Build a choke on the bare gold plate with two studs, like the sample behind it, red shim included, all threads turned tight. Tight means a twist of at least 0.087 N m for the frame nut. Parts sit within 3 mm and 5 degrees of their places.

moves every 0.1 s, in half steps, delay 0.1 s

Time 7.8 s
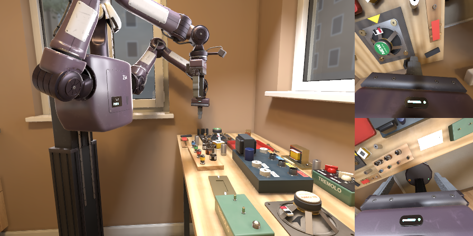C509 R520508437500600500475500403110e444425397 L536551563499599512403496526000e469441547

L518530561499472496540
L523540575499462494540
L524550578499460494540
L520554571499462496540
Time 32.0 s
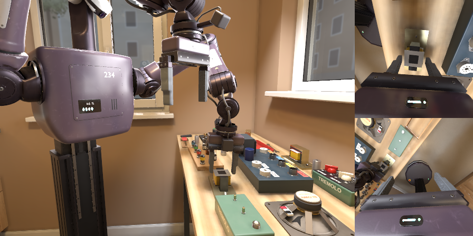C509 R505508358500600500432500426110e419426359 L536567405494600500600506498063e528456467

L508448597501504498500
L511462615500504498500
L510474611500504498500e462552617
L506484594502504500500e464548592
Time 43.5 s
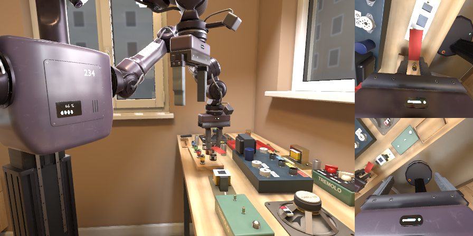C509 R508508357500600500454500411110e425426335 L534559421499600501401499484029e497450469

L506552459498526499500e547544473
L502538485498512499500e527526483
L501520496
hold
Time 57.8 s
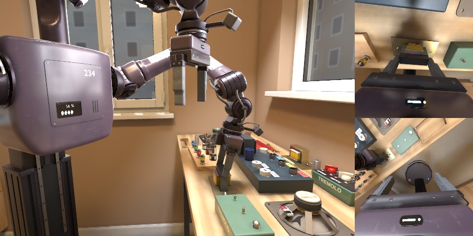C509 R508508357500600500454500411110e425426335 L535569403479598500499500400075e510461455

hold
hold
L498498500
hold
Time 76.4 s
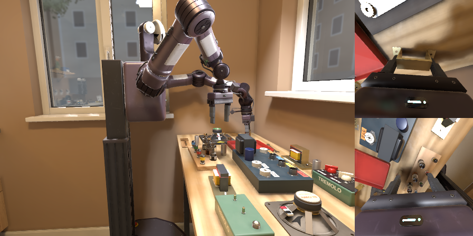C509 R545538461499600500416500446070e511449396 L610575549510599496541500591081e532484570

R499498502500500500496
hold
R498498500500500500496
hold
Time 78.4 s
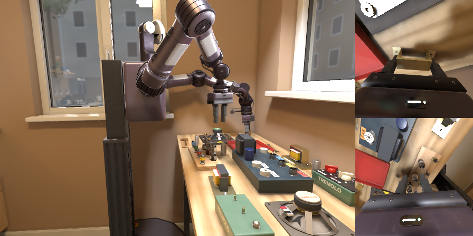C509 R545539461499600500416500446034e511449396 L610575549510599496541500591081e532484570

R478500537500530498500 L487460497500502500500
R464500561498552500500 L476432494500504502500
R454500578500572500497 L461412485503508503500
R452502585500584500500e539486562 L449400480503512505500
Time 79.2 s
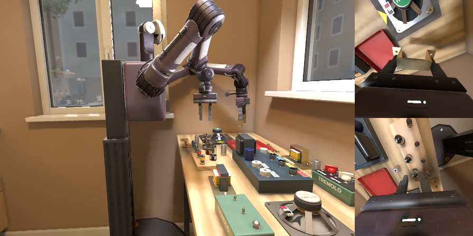C509 R530539488500600500408500539031e525445419 L595542543505600498553499585081e523459575

R460506568500596500500e532508568 L439394472502516508500e457420468
R461512566502596500500e530512569 L446404477503512505500e458430465
R463518565502594500500 L458424480503508503500e467450469
R465528563500594500500 L469448485501506504500e475466475
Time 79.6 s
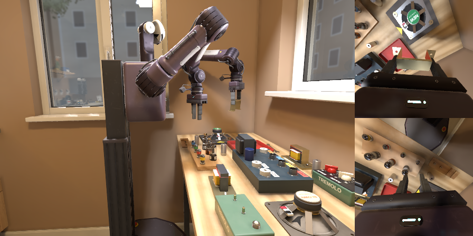C509 R522542503500600500456500590031e531447435 L584521537501600500561500579081e513443570

R468538560500594500500 L484472494e485480481
R469548556500594500500 L493486498e493490487
R471562549500594500500 L495494497
R475576539502594500500
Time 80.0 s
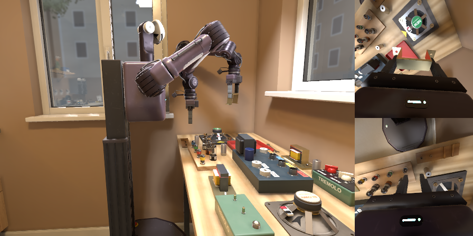C509 R515551516499600499526501597031e537456453 L581515536500600500563501578081e510440567

R480590528501594498500
R487590516500582498500
R494576508500556500500
R496554501502530500500e507532513
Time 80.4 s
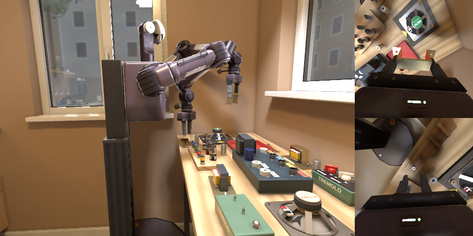C509 R511571521500600499578501562031e541471463 L581515536499600500563501578081e510440567

R498530499502512500500e503516505
R499514496e500506502
Re501504498
hold
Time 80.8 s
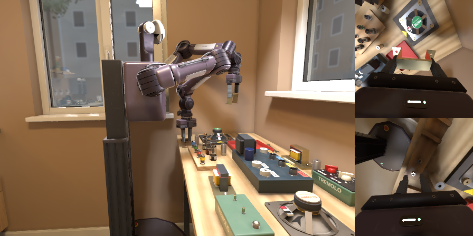C509 R511577521500600500584500555031e542473464 L581515535500600500563501578081e510440567

R498498500
hold
hold
hold
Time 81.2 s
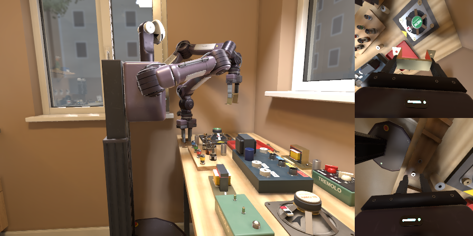C509 R511577522500600500584500555031e542473464 L581515535500600500563501578081e510440567

hold
hold
R499498496
L497500497
hold
R498500499
L498498499
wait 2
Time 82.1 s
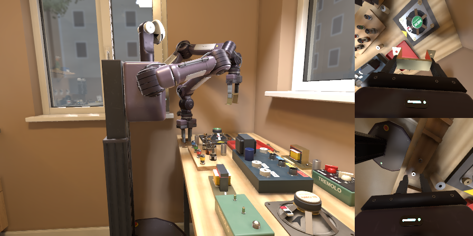C509 R511577521500600500584500555031e542473464 L581515535500600500563501578081e510440567

L498498499
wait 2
R500508498500502500496
R499518496
R497518497
R498510499
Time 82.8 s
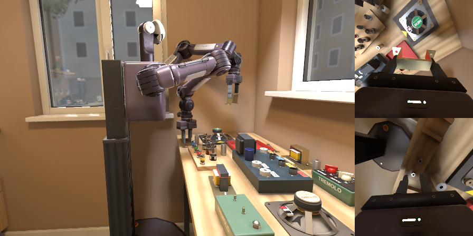C509 R511580521500600500584500554028e542475465 L581515535500600500563501578081e510440567

R500504498500502498496
hold
R498500499500500500500
hold
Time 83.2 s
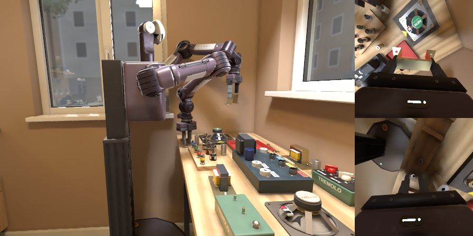C509 R511581521500600500584500554023e542475465 L581515535500600500563501578081e510440567

hold
R498498499502500500497
hold
R498498499500500500497
hold
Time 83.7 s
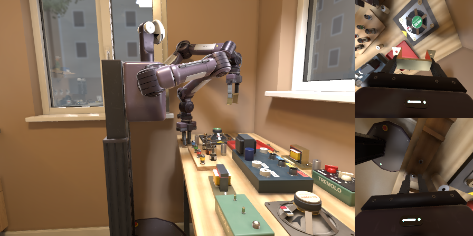C509 R511581521500600500584500554017e542475465 L581515535500600500563501578081e510440567

R500500500500500500497
hold
R498498499500500500497
hold
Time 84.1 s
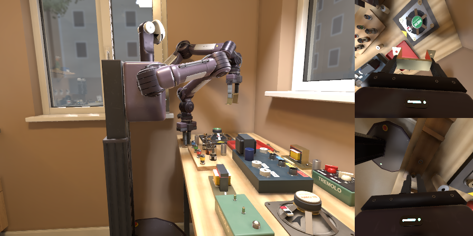C509 R511581521500600500584500554011e542475465 L581515535500600500563501578081e510440567

R498498499500500500497
hold
hold
hold
R500470498500504500500
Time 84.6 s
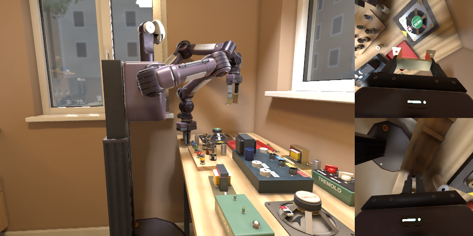C509 R511581521500600500584500554009e542475465 L581515535500600500563501578081e510440567

R500436494500508500500
R508406483500516500500
R518388473500524500500e490436437
R530386457500532500500e475414420
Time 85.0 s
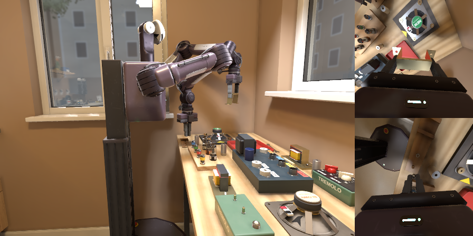C509 R514562518500600500590500543009e541465455 L581515535499600500563501578081e510440567

R539392442500536500500e469420403 L495500495500506500500
R548402430500538500500e458430393 L485504481500526500500
R556412420498538500500e453446390 L476510465500550498500
R560422412498538500500e445456392 L470514456500574498500
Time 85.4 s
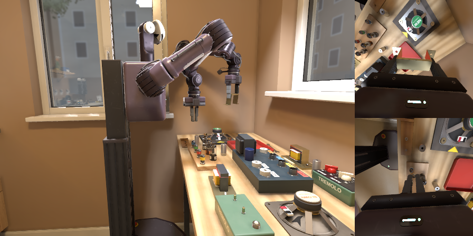C509 R525540504500600500599500516009e533449432 L578517532500600500577500564081e509439567

R563432409500540500500e437460401 L466516455500588500500
R567438406500540500500e434468414 L466516455500592500500
R569442406498538500500e433472431 L469514459500594500500
R569444406498534500500e441482447 L472514462500594500500
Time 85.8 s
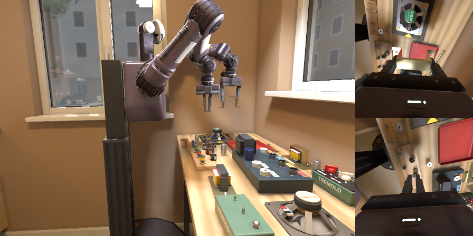C509 R540526483499600501599501487009e518442412 L572521522500600500600500499081e506436564

R568446410498530500500e449484462 L472514464500594498500
R557454423498524499500e458480480 L472516464500594498500
R543464441498516499500e471484493 L473518466500594500500e500498484
R526478464498510499500 L473522468500594500500
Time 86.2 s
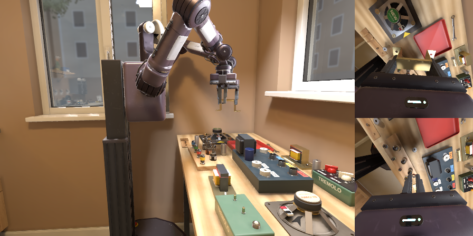C509 R552516466499600501595501469009e508439405 L566524513500600501574500433081e504433560

R514488484 L475526467498594500500
L476532469498592500500
R500498500 L477538473500590500500e509506479
L482540480500578500500e514510484
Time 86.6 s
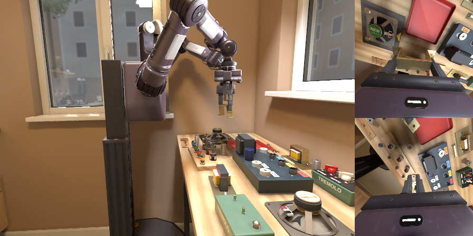C509 R554515464500600500594500467009e507439405 L561532506500600500513500401081e504433556

L488540486500562500500
L493528496500538500500
L496514501500518500500
L497504503498508499500
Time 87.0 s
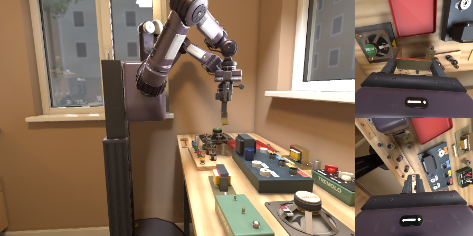C509 R555515464500600500594500467009e508439405 L560539504500600500480500402081e506435553

hold
L497498503500500500500
L498498500
hold
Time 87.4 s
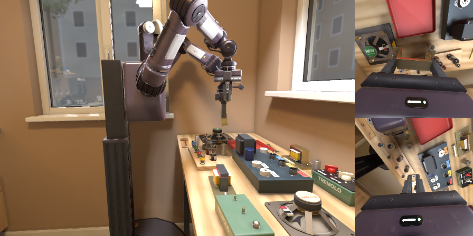C509 R554515464500600500594500467009e508439405 L560539504500600500479500402081e506435553

hold
hold
R495498503 L497498505
R495498505 L498498507
hold
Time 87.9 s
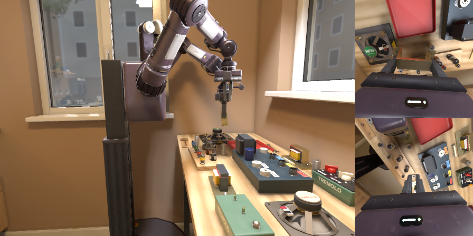C509 R554515464500600500594500467009e508438405 L560539504500600500479500402081e506435554

hold
hold
B500499500
B499496500
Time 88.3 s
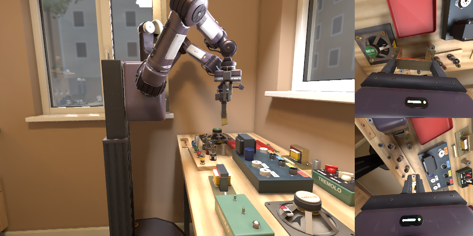C509 R554515464500600500594500467009e508438405 L560539504500600500479500402081e506435554

B496491502
B493483504
L495496497 B490476506
B488469507
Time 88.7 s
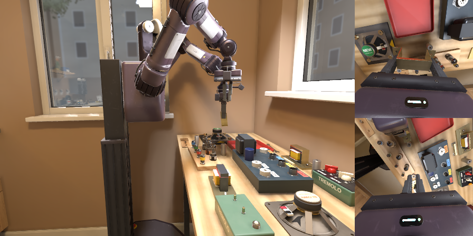C509 R553515459500600499595500468009e507438399 L558539499500600500481500402081e503434548

B485463509
B483457510
B481452511
B480448512
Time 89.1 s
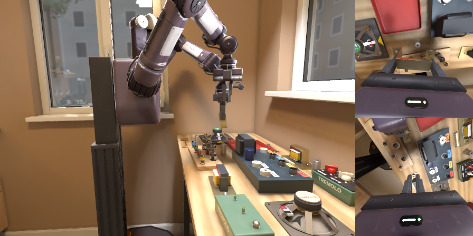C509 R549515443500600500596500471009e505438381 L553539483500600500483500401081e497434530

B479444514
B478441514
B476439514
B476439515
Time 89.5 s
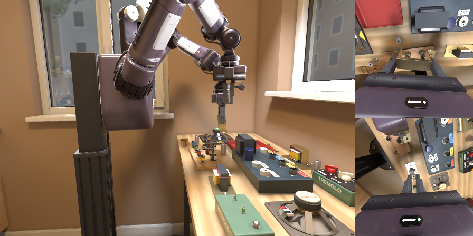C509 R545515420500600500597500475009e503438357 L547539460500600500488500401081e489435505

B476438515
B476438515
B477440514
B478442514
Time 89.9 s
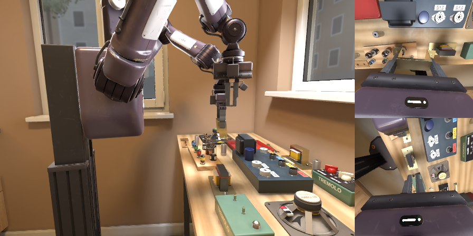C509 R541515396500600500598500480009e503438331 L542539436500600500492500400081e482435479

B479445513
B480449512
B482454511
B484459510
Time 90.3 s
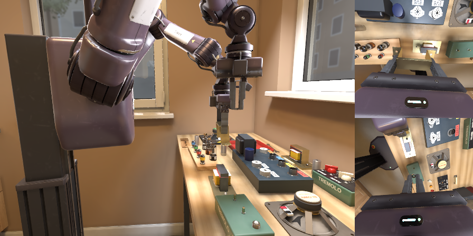C509 R539515376500600500599500483009e503438310 L538539416500600500496500400081e477435456

B486465508
B488471507
B491478505
B494485504
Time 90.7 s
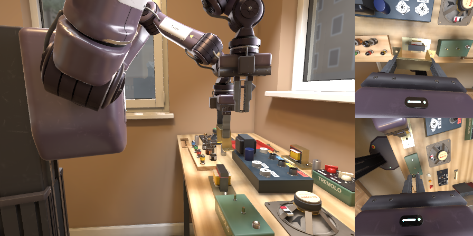C509 R538515364500600500599500485009e504438297 L536539404500600500498500400081e474435443

B497492502
hold
hold
hold
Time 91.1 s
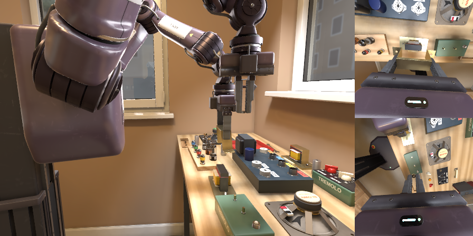C509 R538515363500600500599500486009e504438296 L536539403500600500499500400081e473435441

hold
hold
hold
hold
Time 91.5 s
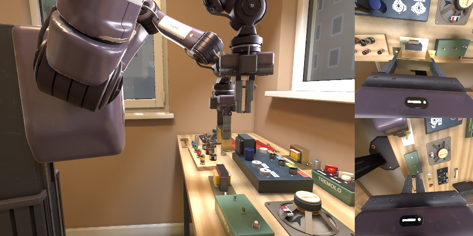C509 R538515362500600500599500486009e504438295 L536539403500600500499500400081e473435441

hold
L496528501500500506500
L495558497499500513500
L495570497500500515500e554550492
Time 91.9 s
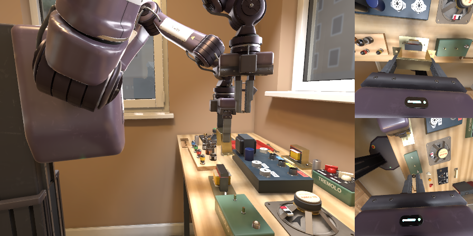C509 R538515362500600500599500486009e504438295 L536545402495600500498500400081e478438440

L497568497501500512500e554556503
L496548499500500506500e539546507
L494524501e520526507
Le509512504
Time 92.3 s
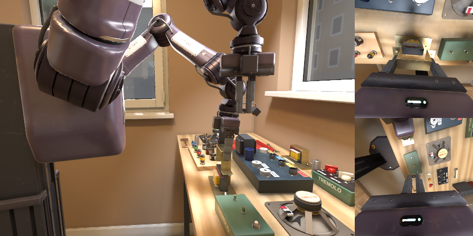C509 R538515362500600500599500486009e504438295 L536556402489599500499500400081e486447441

L496498501
L498498500500500500500
hold
hold
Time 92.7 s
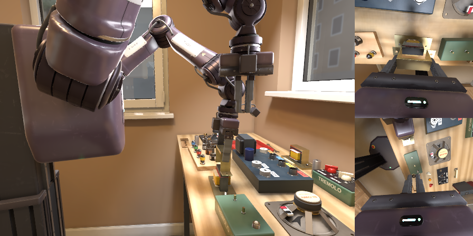C509 R538515362500600500599500486009e504438295 L535556402489599500499500400081e486447441

hold
hold
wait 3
L498506507
L497512511502500501500
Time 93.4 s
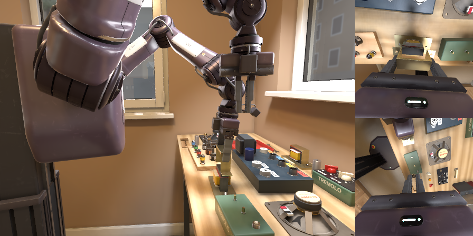C509 R538515362500600500599500486009e504438295 L536556402489599500499500400081e486448441

L496512509
L497508503500500500500
L496504501
hold
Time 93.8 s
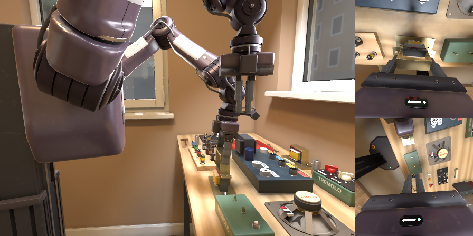C509 R538515362500600500599500486009e504438295 L535559403488599501499501400081e487449441

hold
hold
L498516500e514520505
L498536500e523536509
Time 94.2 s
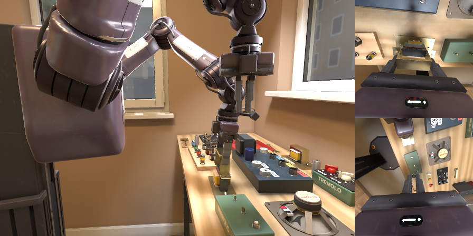C509 R538515362500600500599500486009e504438295 L535561403488599501499501400081e488450442

L498548500e524540506
L498546500e524540504
L496538501e520536505
L496528501e514528507
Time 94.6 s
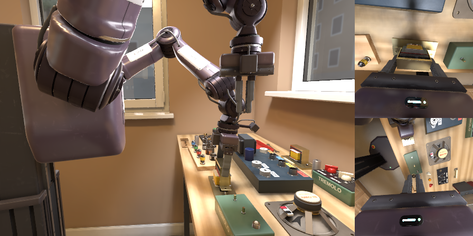C509 R538515362500600500599500486009e504438295 L535571403488599501499501400081e493458444

L497518503
L499510502
hold
hold
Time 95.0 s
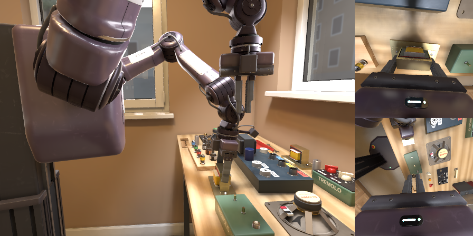C509 R538515362500600500599500486009e504438295 L535573403488599500499500400081e494460444

hold
L496500501500500500511
hold
hold
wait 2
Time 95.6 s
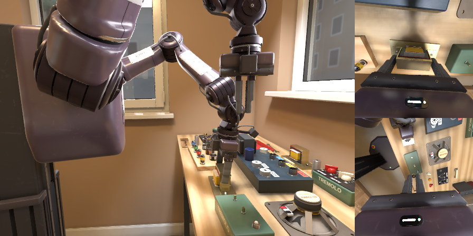C509 R538515362500600500599500486009e504438295 L535574403488599500499500400092e494460444

hold
L499488502
L500470502
L502458501
L502458500
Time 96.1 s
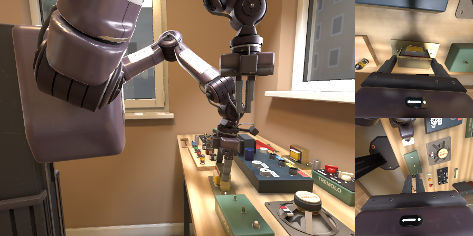C509 R538515362500600500599500486009e504438295 L536570403488599501499500400092e492458445

L500468500
L498480500
L498490500
hold
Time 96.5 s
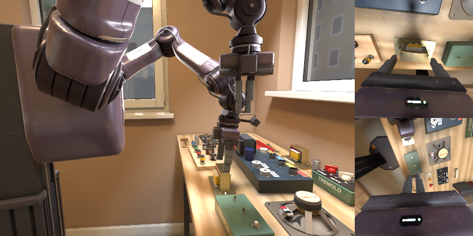C509 R538515362500600500599500486009e504438295 L536564403488599500499500400092e491455445

hold
hold
L494480518502494500496
L490464542502484500500
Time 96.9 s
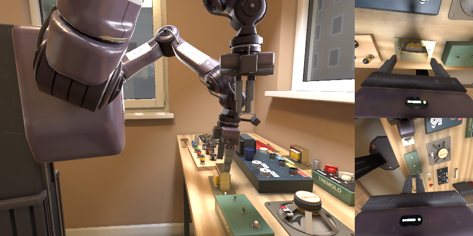C509 R538515362500600500599500486009e504438295 L536562404488599501500501400092e490454445

L482462575501472498500
L475472602503464497496
L474480616505456497500
L475486618505452497496e459518597
